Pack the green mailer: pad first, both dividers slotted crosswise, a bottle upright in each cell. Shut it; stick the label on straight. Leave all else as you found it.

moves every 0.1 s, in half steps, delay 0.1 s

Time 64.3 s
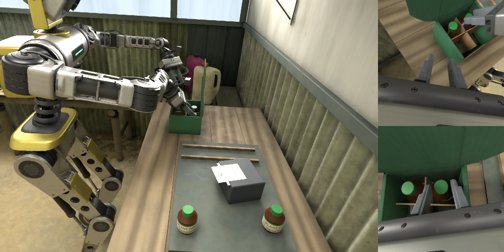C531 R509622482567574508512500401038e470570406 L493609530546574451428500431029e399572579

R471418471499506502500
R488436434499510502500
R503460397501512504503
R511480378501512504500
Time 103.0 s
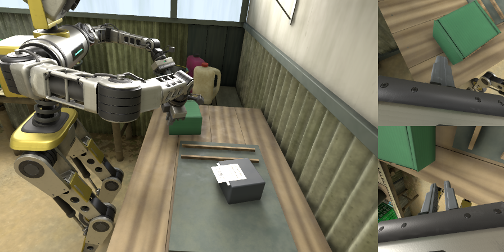C531 R487617442472579555522561424017e462559358 L486610526552574458437500423000e393565580

R527496408557530531500
R533496408561534520503
R540496405560540509500
R545498405557546504503
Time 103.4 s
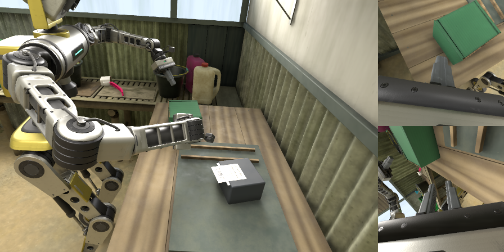C531 R495616420484542589496590457023e445572340 L486610526552574458437500423000e393565580

R548502406551552496500
R551506404545556490500
R551510403537562488500
R551514404529566488505e445510475
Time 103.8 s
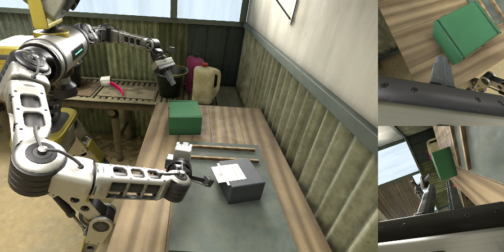C531 R505618401523514596491599488023e429578332 L486610526552574458437500423000e393565580

R547518410520566487500
R541522416512562489500
R533522429505554491500
R528520441500546494500
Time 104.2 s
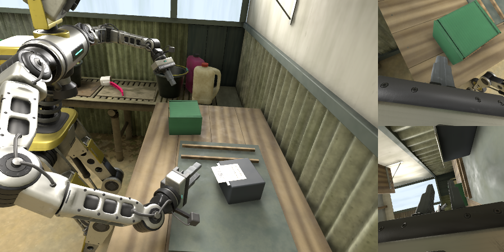C531 R515623381568501574498600500028e420580329 L486610526552574458437500423000e393565580

R521516458499534496500
R513510470499524496503
R506506485501514498500
R503502497500504500500
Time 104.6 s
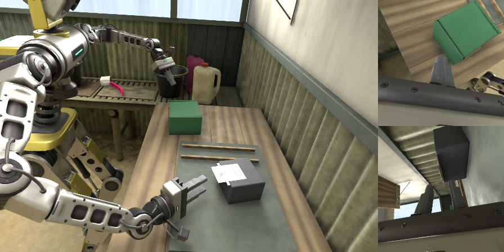C531 R517625375578500562500600500031e417582329 L486610526552574458437500423000e393565580

hold
hold
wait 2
R515498513
R528498525
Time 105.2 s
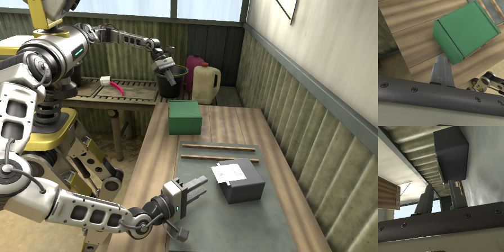C531 R517625376578500563500600500031e418583330 L486610526552574458437500423000e393565580

R532500526
R529500523
R523500519
R518500516
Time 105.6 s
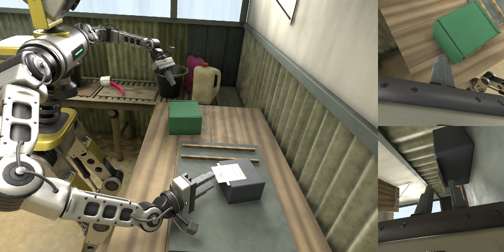C531 R524625381578500563500600500031e422587333 L486610526552574458437500423000e393565580

R517500513
R516500511
R510500507
R503500503
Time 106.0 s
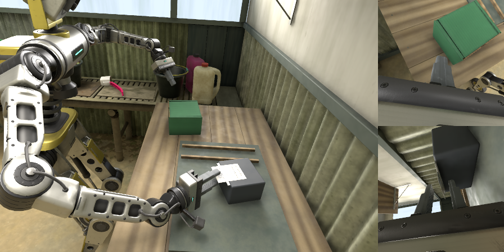C531 R528625384578500563500600500031e425588335 L486610526552574458437500423000e393565580

hold
R498500499500500500469
hold
R500500500
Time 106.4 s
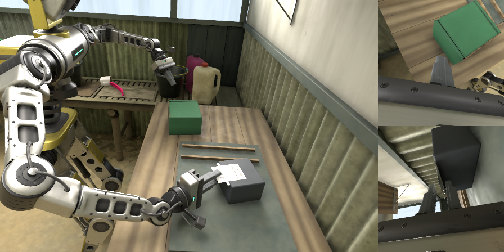C531 R528625384578500563500600500000e424588334 L486610526552574458437500423000e393565580

hold
hold
hold
R500490500498500508500 L514496479500502500500
R500478500495500515500 L527492458502504501500
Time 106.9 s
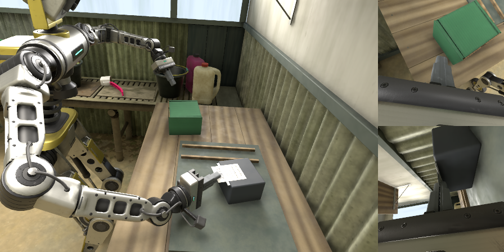C531 R528624384578502563498600499000e424587334 L487610524551574457436500423000e394567580

R500466500495500517500 L535488444502504501500
R499458502498500514500 L537486438501504502500
R502450515498500508500 L538486436499504502500
R509444534499502504500 L540488435500504500500
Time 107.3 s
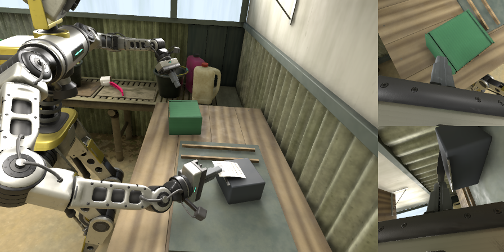C531 R528615386577512562488599497000e423579330 L495607511549575456434500425000e409579574

R515432556 L540488435502504501500
R515420575500502500500 L540486435502506501500
R511420589500502500500 L539486438
R505428595500504500500 L536488442502504501500
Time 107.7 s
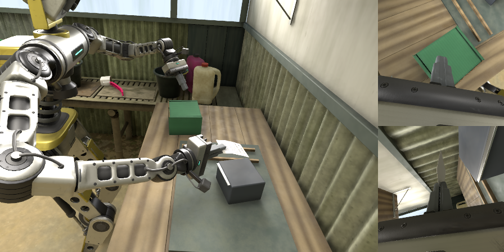C531 R531601399578512561487599497000e428578331 L503604498547576455431500428000e425585565

R493442602501504498500 L529490452
R482458605501504498500 L520494466500502500500
R470478608501504498500e521584563 L509496484
R460496607501506498500
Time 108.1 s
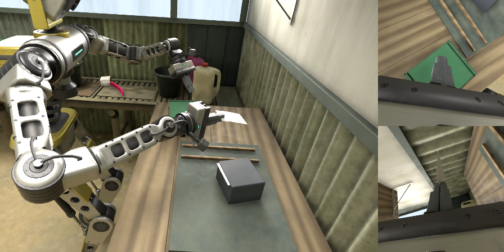C531 R528589425580511558488599498000e434592341 L509602489546577455430500429000e433585558

R449514602500506500500 L500500500
R444528598501506498500
R441538595501504498500
R439544595500504500500
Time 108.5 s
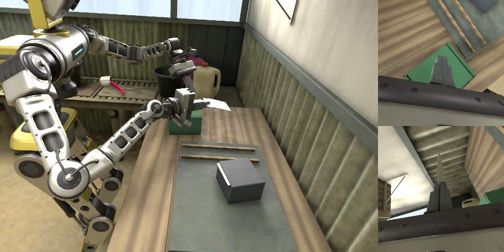C531 R517593444583511555489599498000e432611360 L509602489546577455430500429000e433585558

R439546595500504500500
R439546593501504498500
R441546593501504498500
R441544593
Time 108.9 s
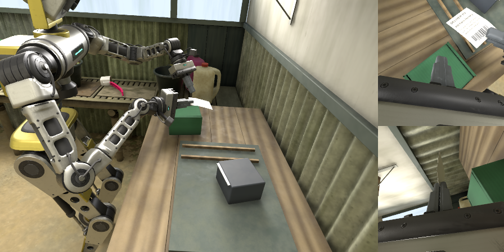C531 R504603465585510553489599499000e421625381 L509602489546577455430500429000e433585558

R450536585500502500500
R457530575498504499500
R469522557e480506548
R477514541e502500521
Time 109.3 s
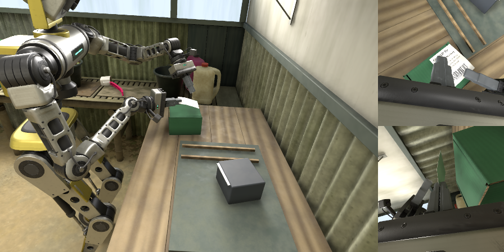C531 R493611483586510550489599499000e412628397 L509602489546577455430500429000e433585558

R490506520e508500507
R496504507e504500501
Re501500498
hold
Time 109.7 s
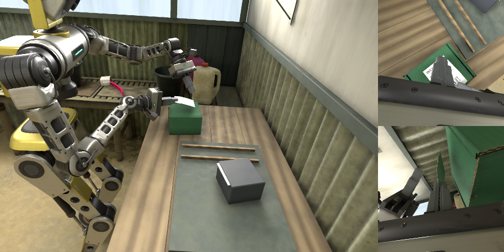C531 R491612487586510550489599499000e413628398 L509602489546577455430500429000e433586559

R501502498 L500504500
R501514498500502500500e504500493 L500518500
R500526500e500500494 L500534500
R500526500500502500500e492502498 L500540500
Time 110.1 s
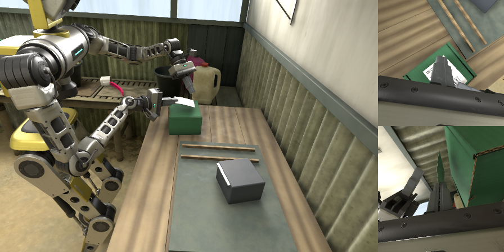C531 R491614487586510550489599499000e413628398 L509605489546577455430500429000e432587559

R498522499e490502499 L499536502
R500518500 L499522502
R500516500
hold
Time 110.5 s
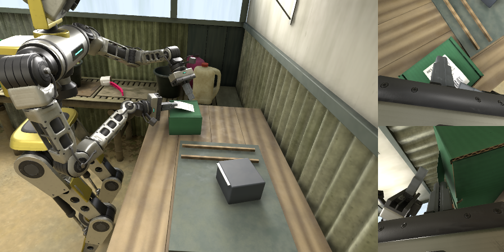C531 R491619487587510549489599499000e411629397 L509611489546577455430500429000e430589559

R500502500
hold
hold
L501522498
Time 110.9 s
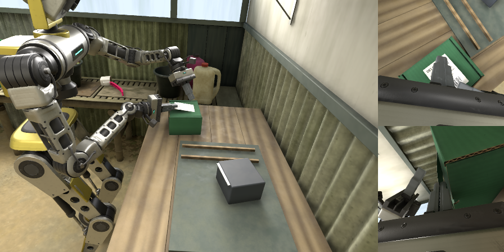C531 R491620487587510549489599499000e411629397 L509611489546577455430500429000e430589559

L501542498
L500542500
L500532500
L500526500
